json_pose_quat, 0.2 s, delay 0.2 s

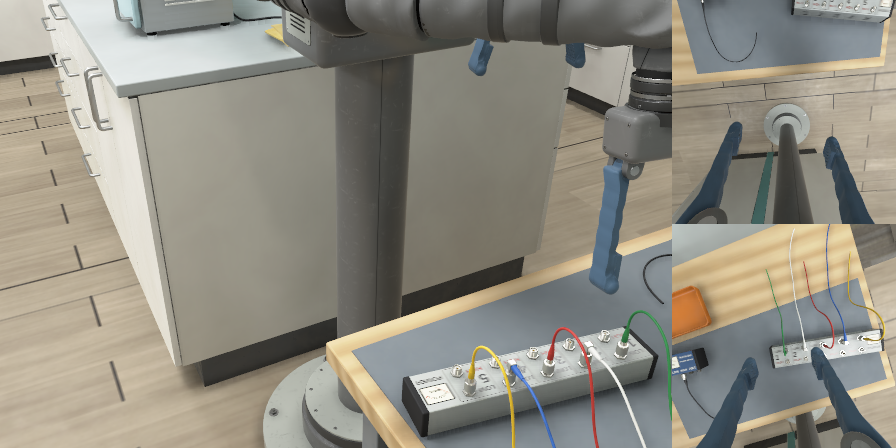R 732 -87 155, 17 -3 -98, -16 -99 0, 83. L 416 2 262, 0 0 -100, -24 -97 0, 124. Camera 1103 -607 546, -77 37 -52, 43 90 -1
{"right": {"position": [0.732, -0.087, 0.155], "rotation": [0.006, 0.993, -0.079, 0.088], "gripper": 0.083}, "left": {"position": [0.416, 0.002, 0.262], "rotation": [0.001, 0.993, -0.120, 0.000], "gripper": 0.124}}

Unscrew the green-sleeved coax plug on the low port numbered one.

{"right": {"position": [0.732, -0.088, 0.114], "gripper": 0.028}}
